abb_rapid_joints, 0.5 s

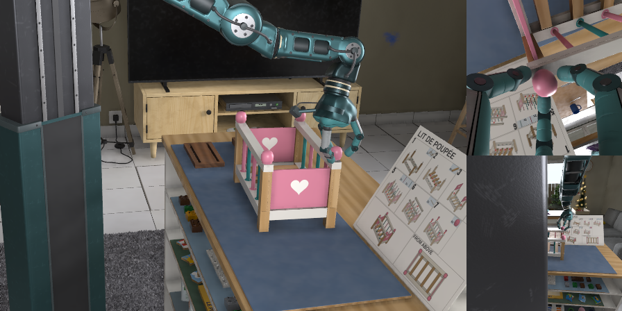R joints -52 54 29 -17 -100 -45, 419 431 210, -4 28 -96, -11 95 28, 37, tips 0 -27 153, 23 13 153, -23 13 153. Torso joints 834. Base. Camera 1214 -927 795, -59 72 -36, 76 65 4
MoveAbsJ [-51.9,53.7,29.1,-16.5,-99.7,-45.2], vmax, fine, tool0;
g_MoveTo 36.8;
Set_thumb [0.0,-26.7,152.8];
Set_index [23.1,13.3,152.6];
Set_middle [-23.2,13.4,152.6];
Set_torso [833.7];
Set_base [0.0,0.0,0.0];

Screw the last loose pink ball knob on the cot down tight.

MoveAbsJ [-52.2,52.7,31.2,-23.1,-76.9,-105.6], vmax, fine, tool0;
g_MoveTo 36.7;
Set_index [23.0,13.7,152.7];
Set_middle [-23.4,12.9,152.8];
Set_base [0.1,0.0,0.0];
